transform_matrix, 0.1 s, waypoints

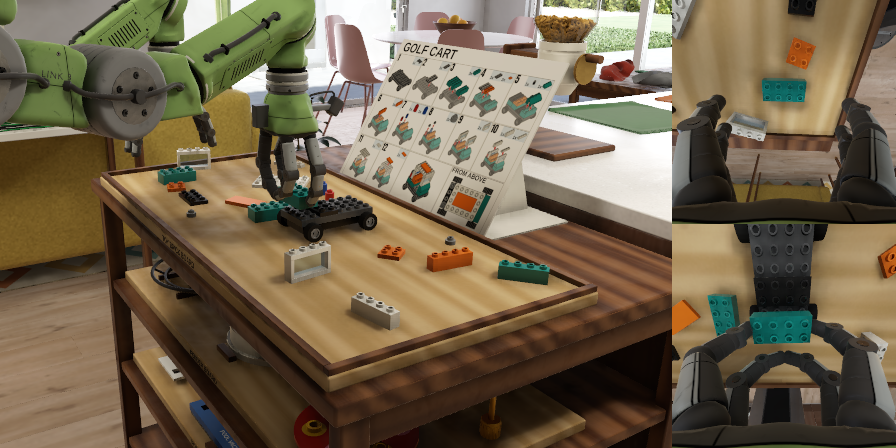R 476 -40 85, 0 0 -100, 2 -100 0, 56, tips 18 -39 146, 18 34 146, -18 5 140, -18 -5 139. L 436 338 87, 0 0 -100, -100 -2 0, 126, tips 19 73 147, 18 -73 147, -18 -74 147, -18 74 147. Base. Camera -14 -950 404, 50 80 -34, 85 -53 1
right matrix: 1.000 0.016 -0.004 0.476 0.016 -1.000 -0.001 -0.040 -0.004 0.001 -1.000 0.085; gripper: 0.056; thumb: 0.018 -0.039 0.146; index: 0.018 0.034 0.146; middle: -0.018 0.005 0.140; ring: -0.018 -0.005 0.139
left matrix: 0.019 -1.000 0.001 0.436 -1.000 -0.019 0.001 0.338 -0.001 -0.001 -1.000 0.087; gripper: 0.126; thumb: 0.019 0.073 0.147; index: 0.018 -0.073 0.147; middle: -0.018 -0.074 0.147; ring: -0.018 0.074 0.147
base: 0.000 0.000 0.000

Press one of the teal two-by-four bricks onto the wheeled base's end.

right matrix: 1.000 0.016 -0.004 0.478 0.016 -1.000 -0.001 -0.041 -0.004 0.001 -1.000 0.079; gripper: 0.043; thumb: 0.018 -0.002 0.135; index: 0.018 -0.014 0.125; middle: -0.018 -0.015 0.127; ring: -0.018 0.015 0.127
left matrix: 0.019 -1.000 0.001 0.436 -1.000 -0.019 0.000 0.338 0.000 -0.002 -1.000 0.065; gripper: 0.104; thumb: 0.019 0.058 0.147; index: 0.018 -0.059 0.147; middle: -0.018 -0.059 0.147; ring: -0.018 0.058 0.147
